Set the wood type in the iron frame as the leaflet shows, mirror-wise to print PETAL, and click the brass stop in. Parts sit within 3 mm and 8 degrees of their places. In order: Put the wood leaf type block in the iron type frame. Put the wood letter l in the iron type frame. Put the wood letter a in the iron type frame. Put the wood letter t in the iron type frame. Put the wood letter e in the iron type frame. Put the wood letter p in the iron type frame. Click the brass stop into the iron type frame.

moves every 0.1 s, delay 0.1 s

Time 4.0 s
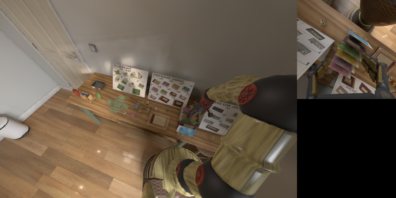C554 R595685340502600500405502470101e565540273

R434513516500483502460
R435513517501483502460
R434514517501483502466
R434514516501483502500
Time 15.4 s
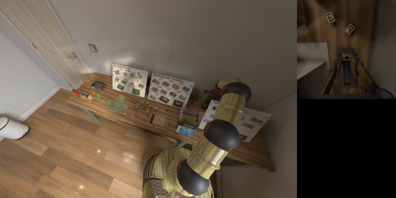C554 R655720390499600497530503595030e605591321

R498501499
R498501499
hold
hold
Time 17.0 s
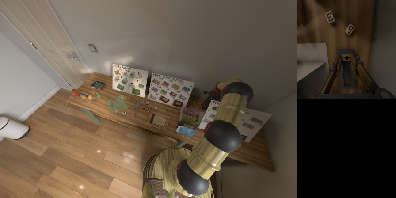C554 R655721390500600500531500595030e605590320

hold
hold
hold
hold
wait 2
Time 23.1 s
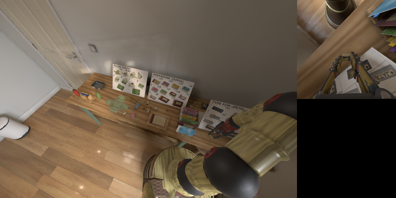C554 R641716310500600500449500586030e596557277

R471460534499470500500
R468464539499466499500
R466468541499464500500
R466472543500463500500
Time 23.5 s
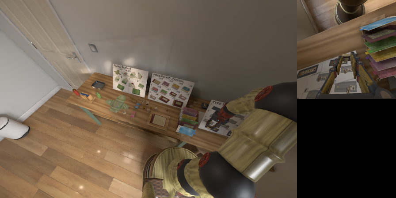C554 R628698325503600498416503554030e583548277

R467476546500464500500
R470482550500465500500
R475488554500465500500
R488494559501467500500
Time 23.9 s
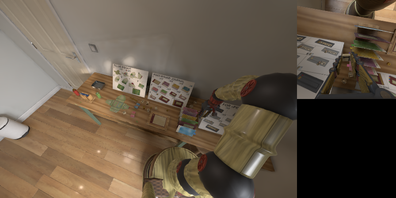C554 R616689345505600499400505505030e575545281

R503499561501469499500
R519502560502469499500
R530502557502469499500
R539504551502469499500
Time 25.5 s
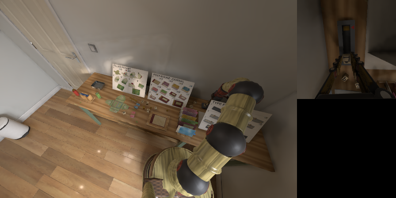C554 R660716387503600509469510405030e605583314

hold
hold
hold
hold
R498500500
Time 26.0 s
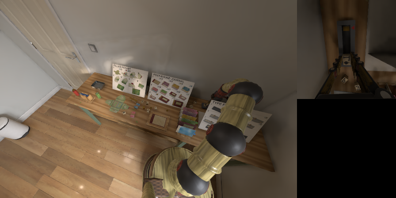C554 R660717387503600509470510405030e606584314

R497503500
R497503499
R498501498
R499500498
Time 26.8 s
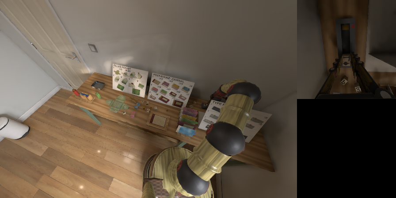C554 R660720387502600508469508405030e606586315

R498501502494500502500
R498501501496500501500
R498502500
R498501499500500500500
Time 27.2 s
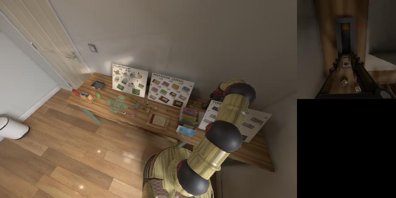C554 R659721388500600500470500405030e607591319

hold
hold
R499498499
hold
hold
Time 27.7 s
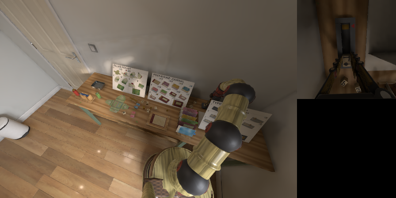C554 R660721388500600500469500405030e607591319

hold
R499498499500500500515
hold
hold
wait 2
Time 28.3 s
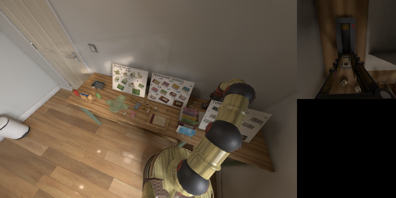C554 R660721388500600500470500405030e607591319

R499498499
hold
hold
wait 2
R496489499
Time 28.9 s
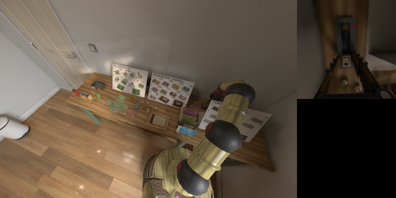C554 R660721388500600500470500405045e607591319

R491479500
R479470500
R465468499
R449469498
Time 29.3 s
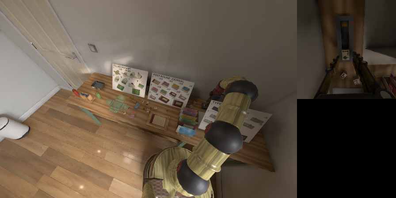C554 R654713388500600500470500405045e604585317

R439473495
R435474491
R436474486
R437472483500499501500
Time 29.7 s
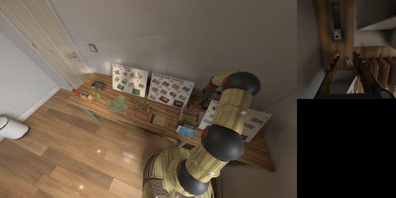C554 R630702386501600500470501405045e590570313

R437472482
R436474484499499501500
R434479486499498501500
R432489493499497501500
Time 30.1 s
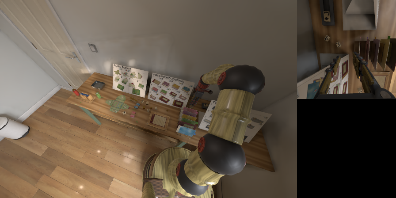C554 R603691380501600501471501404045e575557304

R431499498499497501500
R431508501499497501500
R431512502
R432515501500498501500
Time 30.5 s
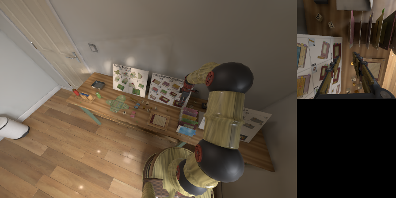C554 R575692379501600500475500403045e562553301

R432516499500498501500
R432516497
R432516497500499501500
R434517496
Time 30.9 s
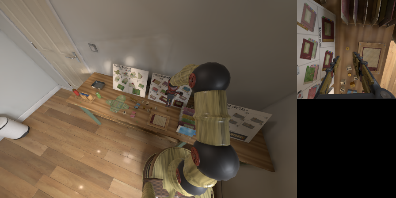C554 R547699379501600500477500403045e550555304

R435517496500499502500
R440517496501499502500
R446517496
R455516496
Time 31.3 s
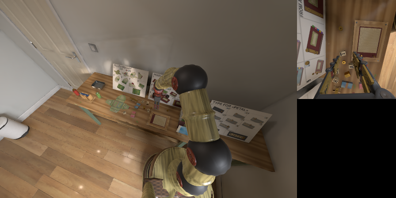C554 R521706377501600500478500403045e538559307

R461515497500499501500
R470515497
R477515497
R486512498
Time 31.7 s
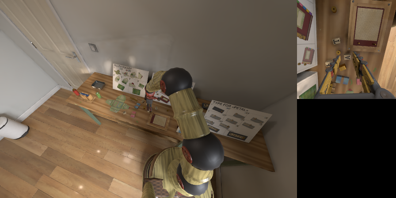C554 R506713376501600500479500402045e529564310

R493509499
R498504500
hold
hold
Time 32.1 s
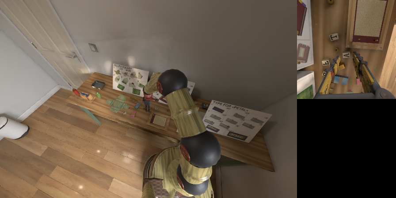C554 R503717376500600500479500402045e526567312

hold
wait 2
R503499499
hold
hold
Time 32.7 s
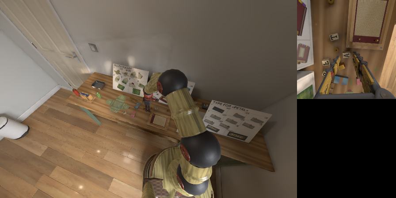C554 R503717376500600500479500402045e526567312

hold
R501504499
R502510499
R502513499
R501510499
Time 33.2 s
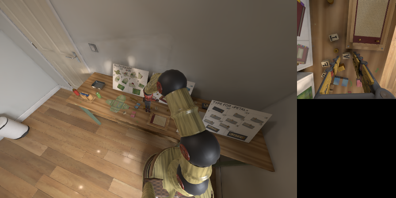C554 R503720376500600500479500402045e526569314

R501505499
R501501498
hold
hold
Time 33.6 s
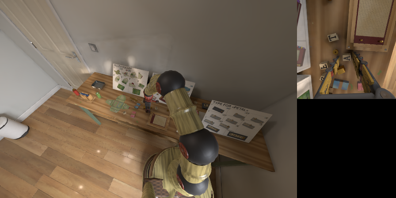C554 R503723376500600500479500402045e525570315

R501498499500500500482
hold
hold
hold
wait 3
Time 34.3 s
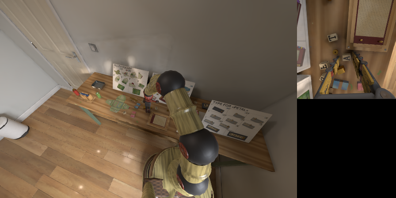C554 R503723376500600500479500402043e525570315

hold
hold
hold
R501497499
R502488499500500500496
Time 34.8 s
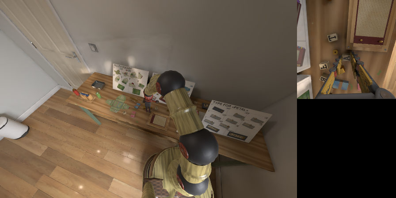C554 R503723376500600500479500402030e525570315

R506477500
R518465501
R532461502
R549464503
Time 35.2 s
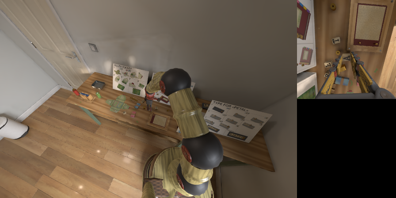C554 R509713376500600500479500402030e528565311

R562471505500500500500
R569478504
R571481502
R571481499500501499500
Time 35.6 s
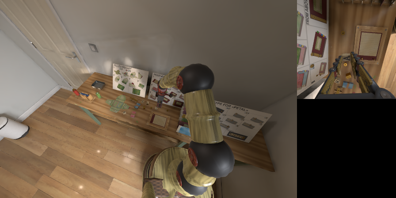C554 R533702379499600500479500402030e541557306

R570480498
R571480498
R572481498501500498500
R572483499
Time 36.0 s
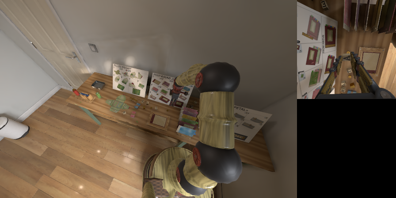C554 R562694378499600501478501403030e554553302

R572487500501501499500
R572493503
R573498507501501499500
R572505511501501498500
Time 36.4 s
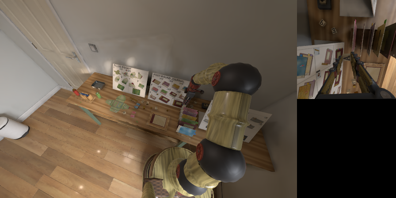C554 R592690379499600502477502403030e567553300

R570513513501501498500
R567520516502501498500
R566523516503502498500
R566524513503502498500
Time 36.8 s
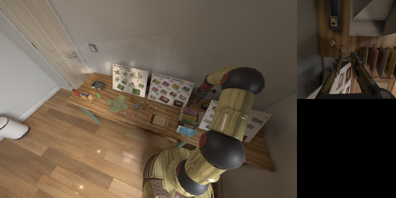C554 R620696385500600504475503403030e581561307

R565523510503502498500
R562520504503502498500
R557516499503502498500
R550513496503502498500
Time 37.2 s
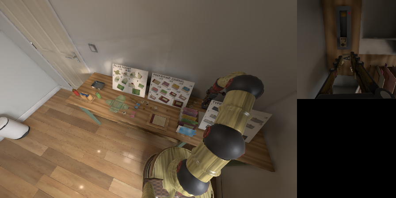C554 R647706388501600506472506404030e596574312

R542512494502502498500
R532515494502502498500
R523516495
R513515496
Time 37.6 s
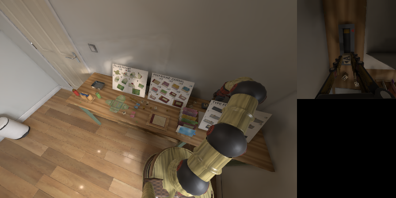C554 R663712386502600509470509405030e606582313

R506511498
hold
R499500499
hold
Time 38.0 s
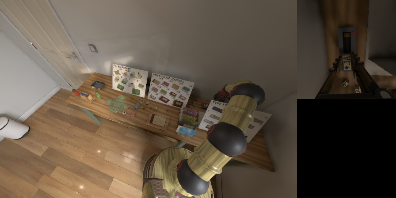C554 R666717386503600509470510405030e608586313

hold
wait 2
R498498499
hold
hold
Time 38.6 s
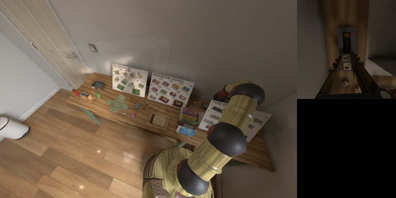C554 R666717386503600509470510405030e608586313

hold
R498499499
R497501499
R497502499
R497501498
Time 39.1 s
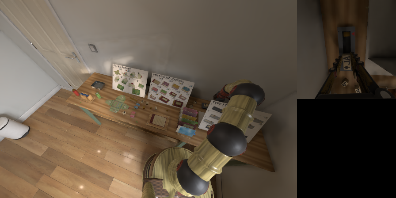C554 R665717386503600509470510405030e608586314

R498500497
R498501498
R499501499499500500500
R499502500496500501500
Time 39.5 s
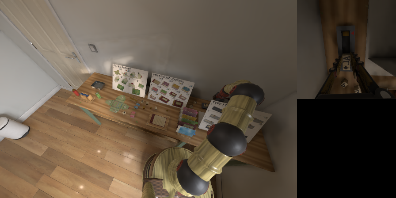C554 R665719385503599510470510405030e608586313

R499502501494500502500
R498502502494500502500
R498501501495500501500
R498500500
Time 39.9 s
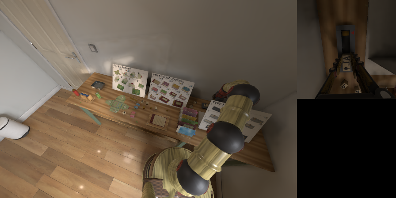C554 R664720386501600502470502405030e609590317

R498501500
hold
hold
R499498499500500500500
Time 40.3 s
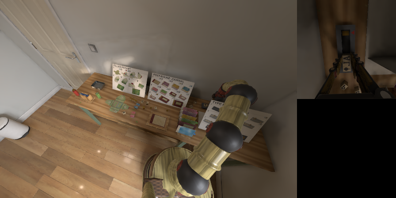C554 R664721386501600500470500405030e609592318

hold
hold
hold
hold
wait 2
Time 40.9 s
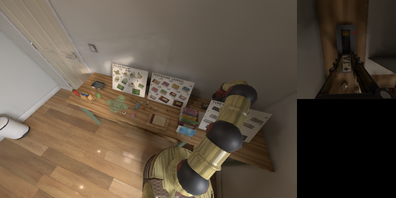C554 R664721386501600500470500405030e609592318

hold
R499498499500500500515
hold
hold
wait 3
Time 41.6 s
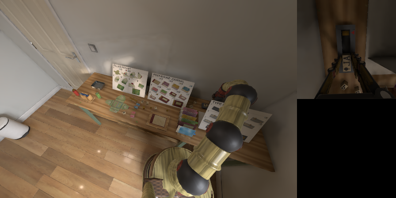C554 R664721386501600500470500405040e609592318

hold
hold
R496488499
R492479500501500501500
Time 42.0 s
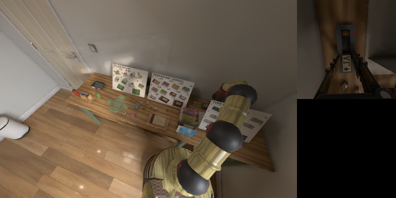C554 R664721386500600500470500405045e609592318

R479470502
R464470502
R449471502500499499500
R438475500499497500500
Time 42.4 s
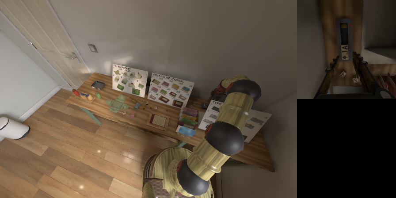C554 R654710387500600501470501405045e603583316

R434477496499497500500
R434477492499497501500
R435476488500496501500
R435476487500495501500
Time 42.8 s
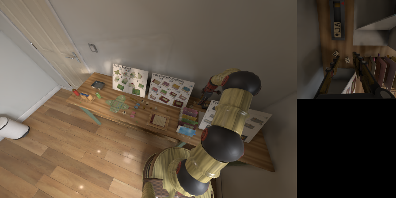C554 R627700386501600500474501403045e589569312

R434477487499495501500
R433478488499494501500
R433482490499493501500
R432487493499492501500
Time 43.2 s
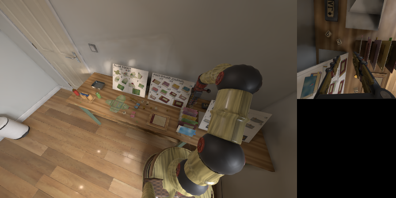C554 R601691381501600501482501402045e574557304

R432498498499492501500
R432509503500492501500
R434519505500493502500
R435523505500495502500
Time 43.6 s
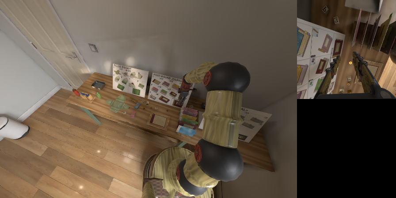C554 R573692381501600501493501400045e561553302

R437525504500497501500
R438525502500498501500
R443524501500498501500
R449522500
